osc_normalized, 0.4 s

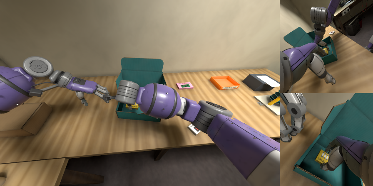R 484 46 58, 0 0 -100, 100 -9 0, 40, tips 15 16 125, 21 71 125, 4 71 125, -12 70 122. L 441 207 125, 0 -14 -99, -12 98 -14, 90, tips 15 6 124, 21 -99 125, 4 -99 125, -12 -100 121. Base. Head 0 46. Camera 163 0 476, 69 0 -72, 0 -100 0

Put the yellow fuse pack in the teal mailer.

[0.002, 0.004, -0.180, 0.009, -0.001, -0.014, 0.47, 0.000, 0.000, 0.000, 0.000, 0.000, 0.000, 0.000, 0.000, 0.000, 0.000, 0.000, 0.000, -0.042, 0.170, 0.014, 0.163, 0.032, 0.321, -0.87, 0.000, 0.000, 0.000, 0.000, 0.000, 0.000, 0.000, 0.000, 0.000, 0.000, 0.000, 0.000, 0.000, 0.000, 0.000, 0.000, 0.000]
